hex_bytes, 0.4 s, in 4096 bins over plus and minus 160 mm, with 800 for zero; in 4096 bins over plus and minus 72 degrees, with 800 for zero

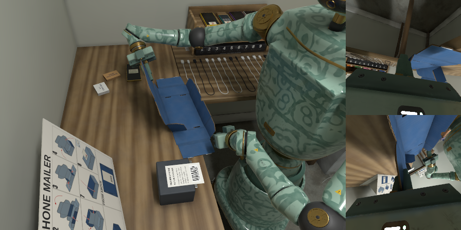R -79 626 824, 37 57 -73, 92 -31 23, 3. L 204 740 616, -19 68 71, -96 1 -26, 0. Base. Camera 766, 2 71 70, 100 -3 0

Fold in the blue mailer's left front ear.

800800800800800800FFF701A898688008517FDFFF800800800
